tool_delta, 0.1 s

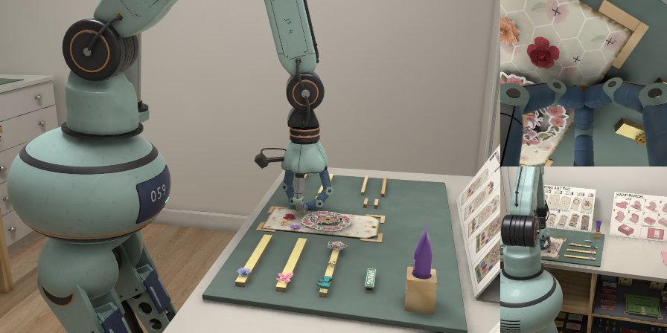R 104 429 1057, 1 100 -1, 33 0 94, 0, tips 0 -6 132, 7 4 133, -7 5 132. Base. Camera 446, -1 30 95, 100 2 0

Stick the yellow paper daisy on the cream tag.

R500500507500500500500t500507496i490494493m509494493 B500500500
